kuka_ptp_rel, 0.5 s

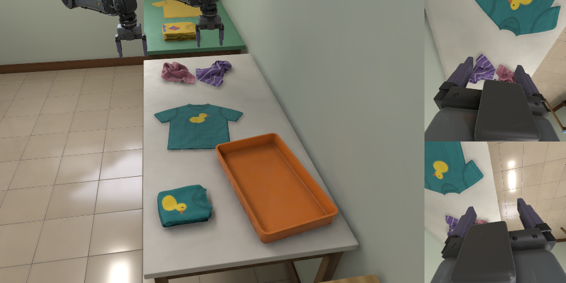R joints 10 -9 -41 87 -2 -100 44, 385 70 308, 0 0 -100, 0 -100 0, 94. L joints -12 -3 26 114 12 -102 -38, 312 414 304, 0 0 -100, 0 -100 0, 94. Torso joints 743. Base. Camera 1788 180 933, -77 13 -63, 16 99 0

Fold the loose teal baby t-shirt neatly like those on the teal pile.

R: PTP_REL {A1 -0.05, A2 0.02, A3 -0.03, A4 0.04, A5 0.01, A6 -0.01, A7 0.02}
L: PTP_REL {A1 -0.06, A2 -0.03, A3 0.03, A4 0.03, A5 -0.01, A6 0.01, A7 -0.02}
SET_base({forward 18.4, left -24.3, turn_left 5.79})
